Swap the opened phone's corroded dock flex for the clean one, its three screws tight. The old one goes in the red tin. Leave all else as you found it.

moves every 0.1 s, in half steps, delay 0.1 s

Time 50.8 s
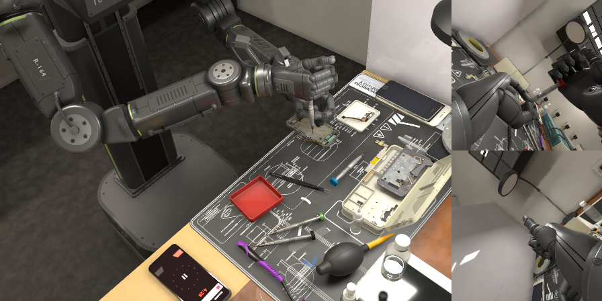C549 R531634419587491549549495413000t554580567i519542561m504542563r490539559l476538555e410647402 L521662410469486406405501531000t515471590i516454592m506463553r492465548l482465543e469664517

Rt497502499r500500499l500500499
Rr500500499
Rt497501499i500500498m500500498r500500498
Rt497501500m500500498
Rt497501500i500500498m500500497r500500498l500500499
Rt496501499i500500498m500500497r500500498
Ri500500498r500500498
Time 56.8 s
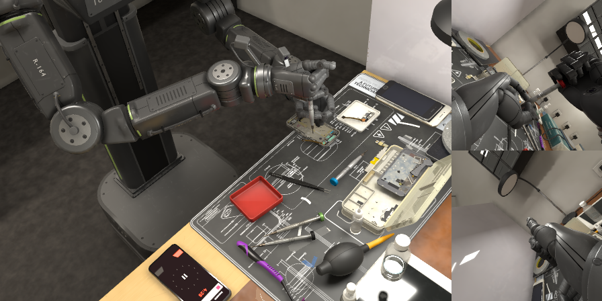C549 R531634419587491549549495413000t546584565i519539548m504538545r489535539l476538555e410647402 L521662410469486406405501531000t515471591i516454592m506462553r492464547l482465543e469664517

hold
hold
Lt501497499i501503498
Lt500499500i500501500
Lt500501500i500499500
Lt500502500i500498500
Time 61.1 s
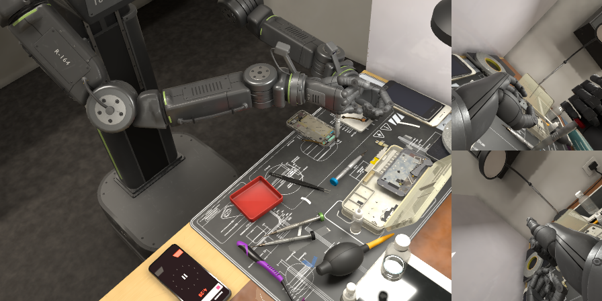C549 R548646417593498537537499407000t546584565i519539548m504538545r489535539l476538555e425645413 L551668414477500403403501523012t515478591i515443592m506463562r492466555l482467550e487659516

R512512499500504504500e520484502 L508506479
R508510499e518486500 L501508476500494500500
R506508499e514486498 L497506470
R502508500e511488495 L490508463
R500506500e509490493 L486506461
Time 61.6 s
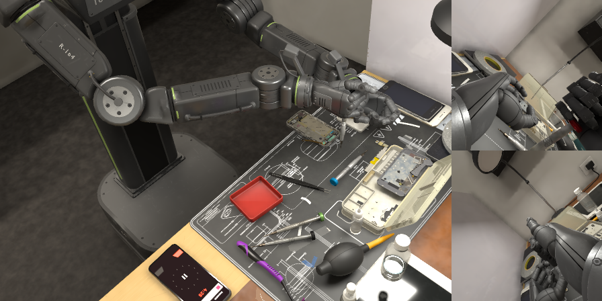C549 R551649417594500535535500406000t546584565i519539548m504538545r489535539l476538555e429642413 L553670409481500402402500519012t515478591i515443592m506463562r492466555l482467550e487659509

R498506500e507490493 L483506460
R496506500e505492493 L482506464
L487504473
hold
R498498500
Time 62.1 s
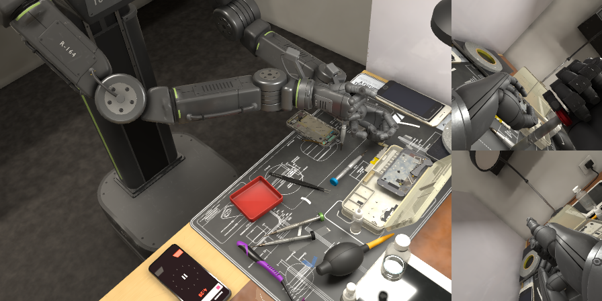C549 R551651417594500535535500406000t546584565i519539548m504538545r489535539l476538555e430640412 L550672401481500402402500519012t515478591i515443592m506463562r492466555l482467550e485659501

L498498500
hold
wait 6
L496494500
R496500498e503492494 L496490502
R496500496502500498500e505490489 L496486502
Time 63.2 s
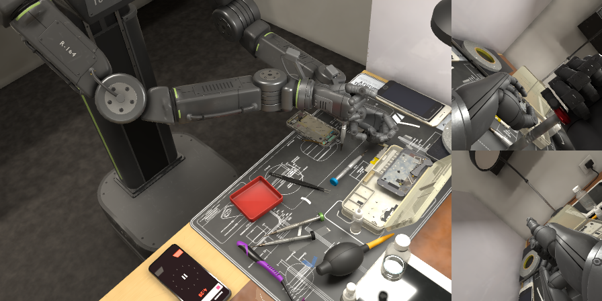C549 R551651417594500535535500406000t546584565i519539548m504538545r489535539l476538555e430640412 L550672401481500402402500519012t515478591i515443592m506463562r492466555l482467550e485659500

R495500494e505490489 L496486502
R496500496e503494494
R496498498502500500500e502496496
hold
hold
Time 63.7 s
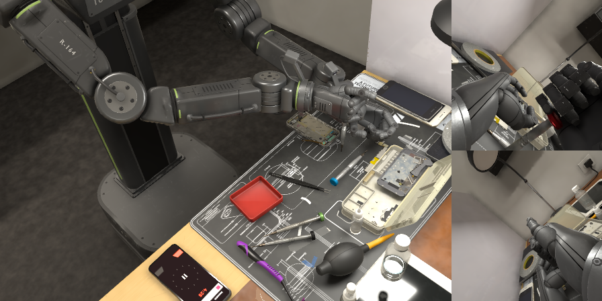C549 R551651416594499535535501406000t546584565i519539548m504538545r489535539l476538555e431639410 L550670401481500402402500519012t515478591i515443592m506463562r492466555l482467550e485659502

hold
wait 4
R498500500
R498502500e506492497
Re507490493
R496502500
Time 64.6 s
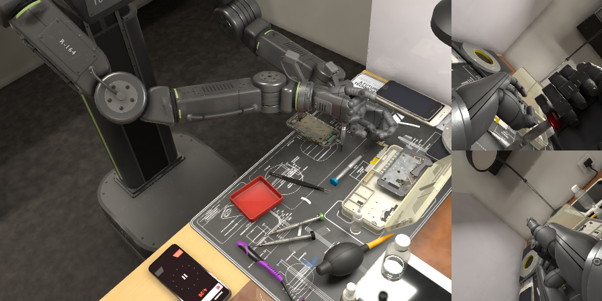C549 R551652416594499535535501406000t546584565i519539548m504538545r489535539l476538555e431639410 L550670401481500402402500519012t515478591i515443592m506463562r492466555l482467550e485659502

hold
R498500500
hold
hold
hold
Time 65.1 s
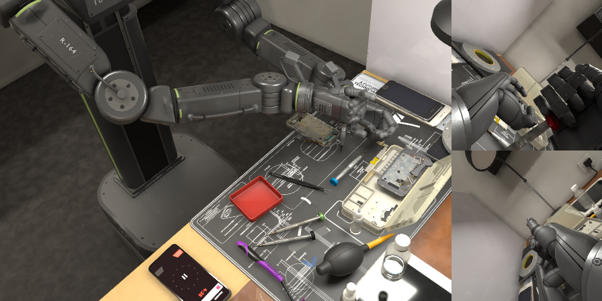C549 R551652416594499535535501406000t546584565i519539548m504538545r489535539l476538555e431638409 L550670401481500402402500519012t515478591i515443592m506463562r492466555l482467550e485659502

hold
R496498500
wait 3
R498496500e506490495
R498494500e507486491
R498490500e507484489
Rl500500499e505486489
R496492500
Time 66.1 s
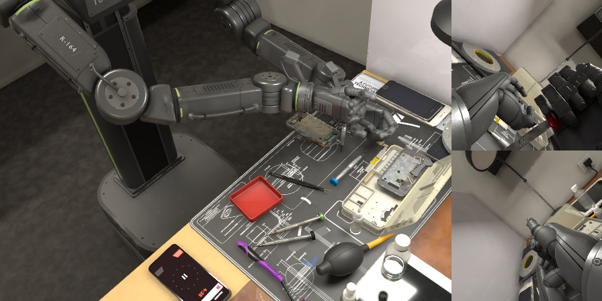C549 R551652416594499535535501406000t546584565i519539548m504538545r489535539l476538555e432636408 L550670401481500402402500519012t515478591i515443592m506463562r492466555l482467550e485659502

hold
hold
hold
hold
hold
hold
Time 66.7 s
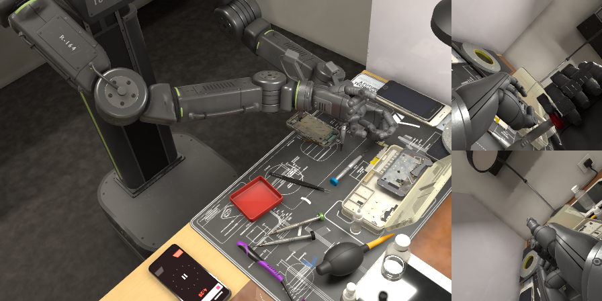C549 R551651416594499535535501406000t546584565i519539548m504538545r489535539l476537554e432635407 L550670401481500402402500519012t515478591i515443592m506463562r492466555l482467550e485659502

L495496507
L493496513
L492498517
L492498517
L493498513
hold
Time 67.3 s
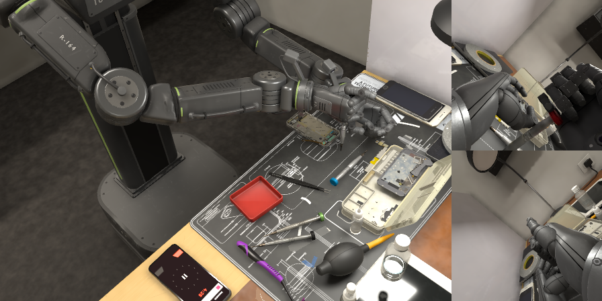C549 R551651416594499535535501406000t546584565i519539548m504538545r489535539l476537554e432635407 L549670403481500402402500519012t515478591i515443592m506463562r492466555l482467550e485659505

hold
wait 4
L496498500
hold
hold
hold
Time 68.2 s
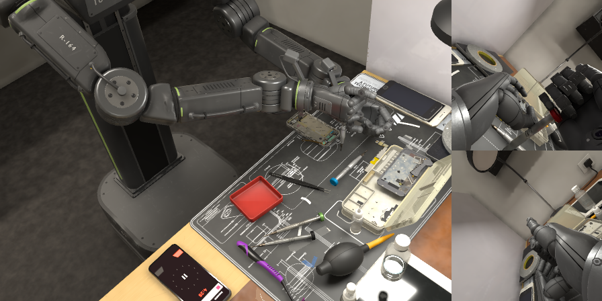C549 R551651416594499535535501406000t546584565i519539548m504538545r489535539l476537554e432635407 L548670404481500402402500519012t515478591i515443592m506463562r492466555l482467550e484660506

hold
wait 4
R489484505 L492498501
R477472511 L484498500
R458472523 L465496508
R443482531 L449496516
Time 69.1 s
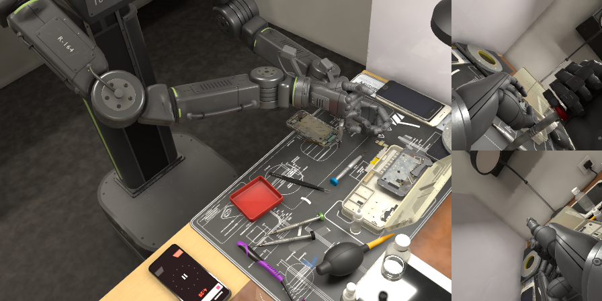C549 R548648418594499535535501406000t546584565i519539548m504538545r489535539l476537554e429636404 L546670404481500402402500519012t515478591i515443592m506463562r492466555l482467550e483660507

R443492533 L448498522
R455500527 L456498521
R474508517e485508496 L474498515
R487512508
R496508502
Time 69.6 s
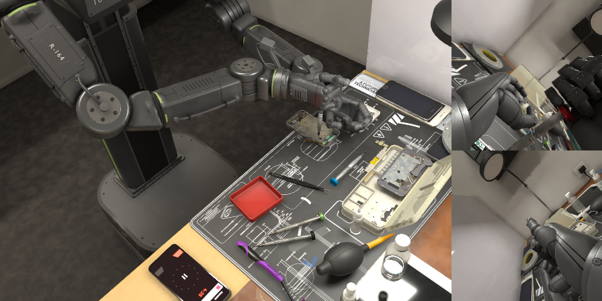C549 R540648423594499535535501406000t546584565i519539548m504538545r489535539l476537554e424639402 L539670408481500402402500519012t515478591i515443592m506463562r492466555l482467550e479662513

R498504500
hold
hold
hold
hold
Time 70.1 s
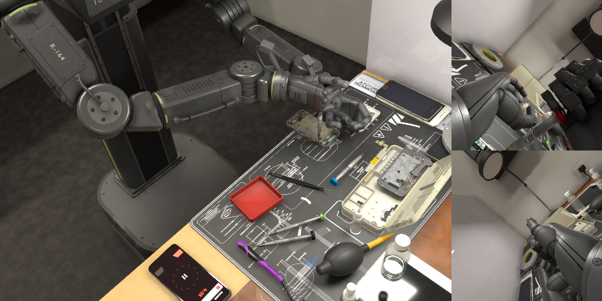C549 R540649423594499535535501406000t546584565i519539548m504538545r489535539l476537554e423639402 L538669408481500402402500519012t515478591i515443592m506463562r492466555l482467550e479662513

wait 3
R498500504
R499500506
R499502506
hold
hold
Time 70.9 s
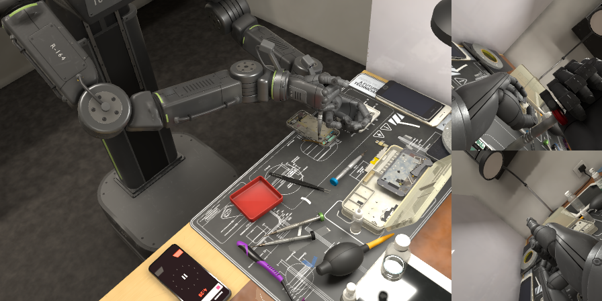C549 R540649423594499535535501406000t546584565i519539548m504538545r489535539l476537554e424639403 L539669408481500402402500519012t515478591i515443592m506463562r492466555l482467550e479662513

R498500500
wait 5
R496500502
R496502502
hold
hold
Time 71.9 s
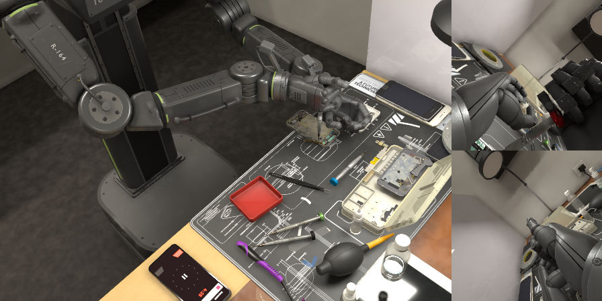C549 R540650424594499535535501406000t546584565i519539548m504538545r489535539l476537554e424639403 L539670408481500402402500519012t515478591i515443592m506463562r492466555l482467550e479662513

hold
hold
Rl500500499
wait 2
L503498524
L509500545500502500500
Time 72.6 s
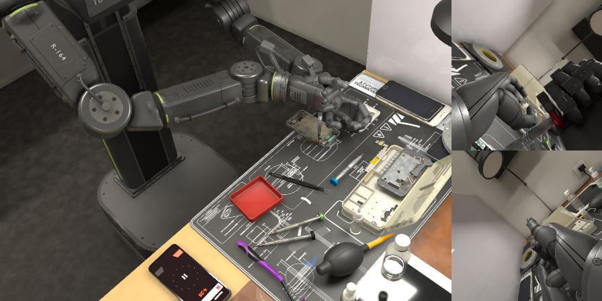C549 R540650424594499535535501406000t546584565i519539548m504538545r489535539l476537554e424640403 L539669408481500402402500519012t515478591i515443592m506463562r492466555l482467550e479662513

R498498500 L510500555500516500500
L505498548500530500500e543486545
L490498537500542500500e553482538
L473498527500546500500e548480531
L458498523500548500500e541482523
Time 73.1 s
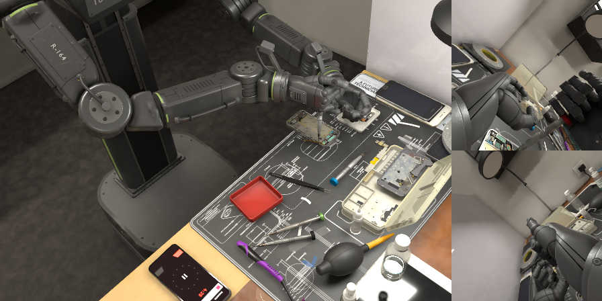C549 R540650424594499535535501406000t546584565i519539548m504538545r489535539l476537554e424640403 L539670418465500407407500535012t515478591i515443592m506463562r492466555l482467550e484661522

L452498518500548500500
L455498509500550500500
L459498497500548500500
L468498488500538498500
L474498483500526498500
